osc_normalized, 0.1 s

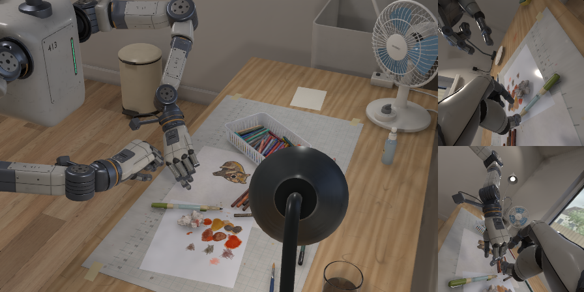R 435 -152 167, 24 61 -75, 20 73 65, 16, tips 15 25 125, 15 68 125, 6 44 74, -10 40 66, -21 39 59. L 479 -51 72, 47 1 -88, -29 94 -15, 12, tips 15 -28 124, 15 -65 125, 7 -44 75, -10 -40 66, -22 -39 60. Camera 960 -1075 925, -30 78 -55, 93 38 2

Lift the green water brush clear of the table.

[-0.004, -0.071, 0.003, 0.005, -0.010, 0.001, 0.68, 0.000, 0.000, 0.000, 0.000, 0.000, 0.000, 0.000, 0.000, 0.000, 0.000, 0.000, 0.000, 0.000, 0.000, 0.000, -0.010, -0.031, -0.049, 0.086, -0.027, 0.012, 0.74, 0.000, 0.000, 0.000, 0.000, 0.000, 0.000, 0.000, 0.000, 0.000, 0.000, 0.000, 0.000, 0.000, 0.000, 0.000]
